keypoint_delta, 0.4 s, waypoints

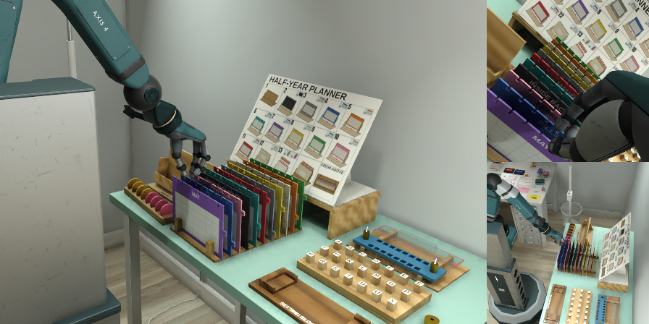R -106 405 1036, 4 100 3, 77 -5 64, 8, tips 15 35 124, 21 59 125, 4 59 125. Base. Camera 603, 2 34 94, 100 -5 0

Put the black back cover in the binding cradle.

R554510542523501520516496514t499500500i500499501m500500500
